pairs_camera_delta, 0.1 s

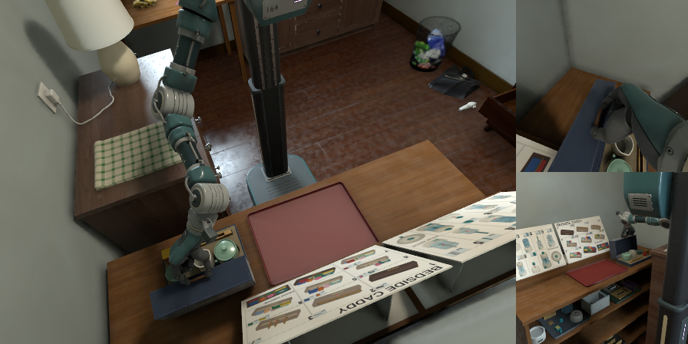R -157 268 721, 26 85 46, -93 34 -11, 25, tips 15 17 124, 15 71 126, 6 43 74, -10 40 66, -21 39 60. Base. Camera 902, -11 -57 -81

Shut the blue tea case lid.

position x=+1 y=+0 z=+0 grip=-17 thumb thumb_x=+1 thumb_y=+12 thumb_z=-2 index index_x=+1 index_y=-11 index_z=-3 middle middle_x=+0 middle_y=+0 middle_z=-3 ring ring_x=+0 ring_y=+0 ring_z=-3 little little_x=+1 little_y=+0 little_z=-3 | base forward=+0 left=+0 turn_left=+0.0
